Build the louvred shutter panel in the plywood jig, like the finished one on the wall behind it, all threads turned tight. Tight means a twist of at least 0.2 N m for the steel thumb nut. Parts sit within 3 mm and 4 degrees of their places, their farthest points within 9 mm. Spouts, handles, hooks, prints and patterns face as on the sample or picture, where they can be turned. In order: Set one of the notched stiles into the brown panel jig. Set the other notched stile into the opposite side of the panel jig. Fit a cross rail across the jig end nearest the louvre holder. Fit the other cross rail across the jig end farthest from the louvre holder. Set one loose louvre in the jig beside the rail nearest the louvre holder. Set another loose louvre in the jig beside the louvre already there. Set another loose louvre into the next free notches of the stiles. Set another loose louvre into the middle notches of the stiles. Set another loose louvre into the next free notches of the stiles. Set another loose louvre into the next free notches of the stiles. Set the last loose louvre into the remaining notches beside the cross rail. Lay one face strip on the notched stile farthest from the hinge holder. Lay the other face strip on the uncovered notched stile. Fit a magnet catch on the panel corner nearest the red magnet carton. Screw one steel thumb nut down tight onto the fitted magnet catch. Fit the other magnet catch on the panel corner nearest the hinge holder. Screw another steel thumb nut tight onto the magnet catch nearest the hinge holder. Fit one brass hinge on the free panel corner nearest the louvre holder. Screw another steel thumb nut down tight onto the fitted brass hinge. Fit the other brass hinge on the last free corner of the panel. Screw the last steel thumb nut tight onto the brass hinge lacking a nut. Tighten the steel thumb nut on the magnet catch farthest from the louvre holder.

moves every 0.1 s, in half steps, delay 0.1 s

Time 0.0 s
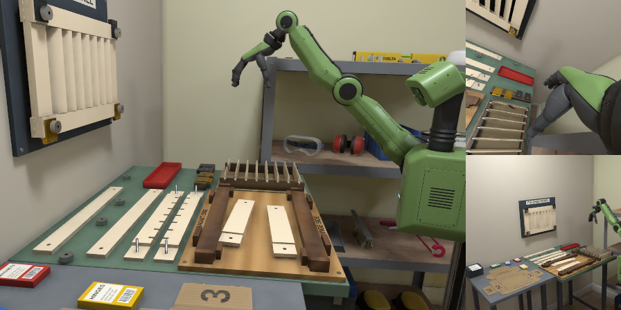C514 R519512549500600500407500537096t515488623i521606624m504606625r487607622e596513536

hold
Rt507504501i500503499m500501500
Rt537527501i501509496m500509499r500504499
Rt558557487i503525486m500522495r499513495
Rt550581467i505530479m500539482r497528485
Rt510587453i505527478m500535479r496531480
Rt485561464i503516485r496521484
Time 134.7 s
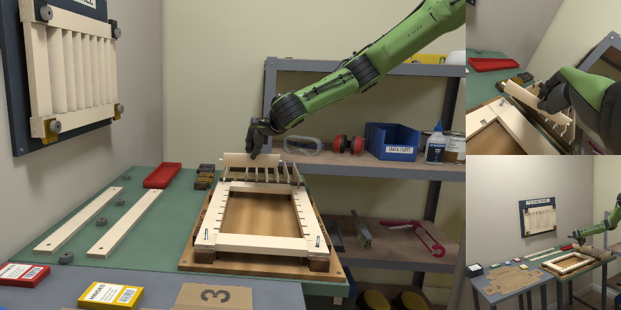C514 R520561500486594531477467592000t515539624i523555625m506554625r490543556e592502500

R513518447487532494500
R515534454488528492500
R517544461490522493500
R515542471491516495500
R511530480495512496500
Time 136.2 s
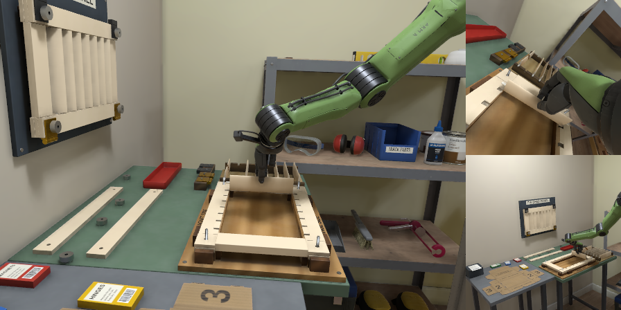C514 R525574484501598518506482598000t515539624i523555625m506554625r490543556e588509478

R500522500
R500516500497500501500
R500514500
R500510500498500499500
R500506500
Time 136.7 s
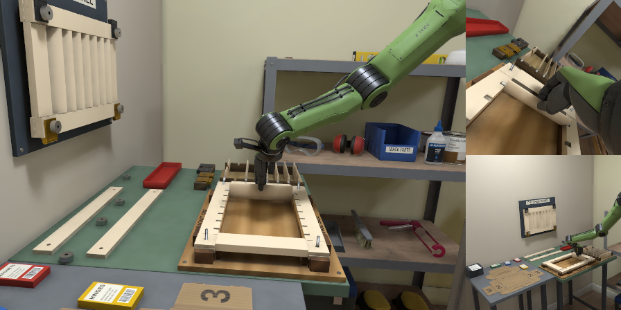C514 R525579484501599516505484599000t515539624i523555625m506554625r490543556e588509477

hold
hold
Rt501515494i499492497m500493497
R500502500t500505498i500497499m500498499
Rt500499500i500501500m500501500
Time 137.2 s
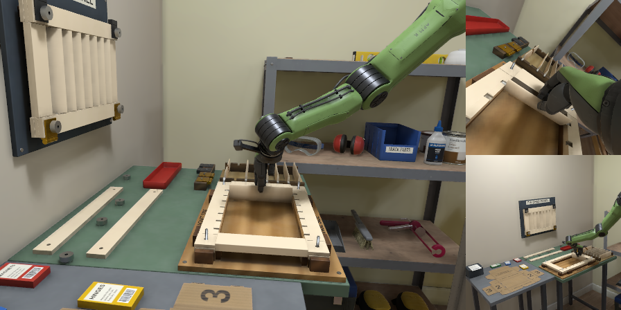C514 R525580484501599515505485599001t515539624i524555625m507554625r490543556e588509476

Rt500498500i500502500m499502500
Rt500497500i500504500m500503500
Rt500497500i500504500m500504500
Rt500497500i499503500
Ri500502500r500498504
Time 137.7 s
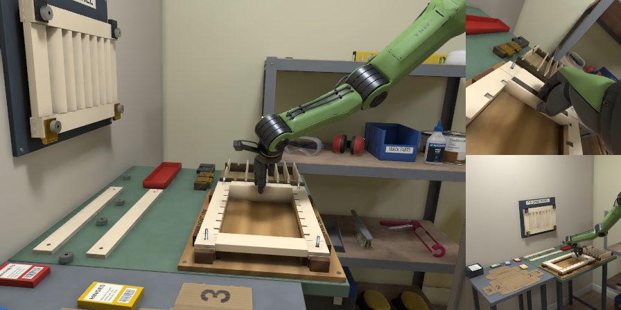C514 R525580484501599515505485599009t515535624i524559625m506559625r490543556e588509476

Rm500501500r500497506
Rm500501500r500498508
hold
Rr500500504
hold
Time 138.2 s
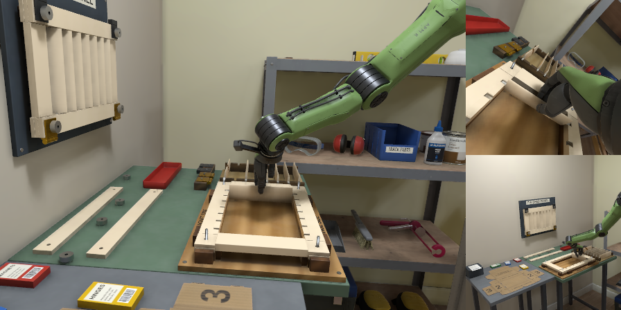C514 R525580484501599515505485599012t515534624i524561625m506560625r490540564e588509476

R501496498
R501486498502500501500t500505499i500498499m500497499
R499476504503498503500t500502500i500498500m500498500
R492464518506490506500t501506498i500497499m500497499
R487456534510478507500t501511496i499494498m500495497r500500497
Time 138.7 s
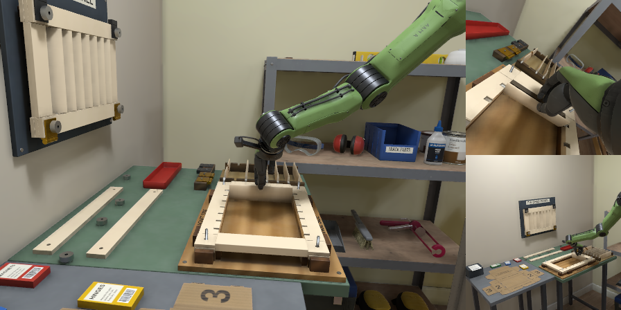C514 R525577485499599517504483598007t515536624i524559625m506559625r490540566e589509478

R488464544510472507500t500501500i499500500m500499500r500500501
R493478548510468507500t500502500i500499500m500498500r500500499
R495490547509466505500t500505498i500498499m500497499r500500497
R498498546510466503500t499495502i501502501m500502501r500500501
R498500546508466502500
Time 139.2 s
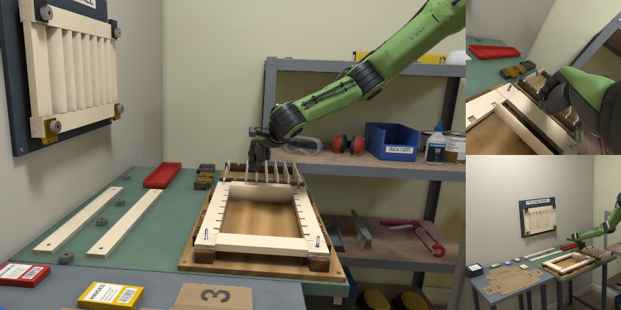C514 R522570497487596524478473594000t516544622i523555624m506554623r490540563e593506496

R496500545508466502500
R494500544506466500500
R494500544506466500500
R494500546506466500500
R493500548505466497500
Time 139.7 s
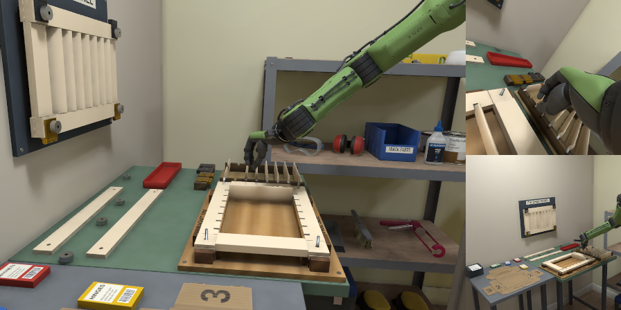C514 R520570510478594525449467580007t514536625i524559625m506558625r490540566e598498512

R491502548506466496500
R489502549504466493500
R488502551504466493500
R487500553503468490500
R486500556502468488500
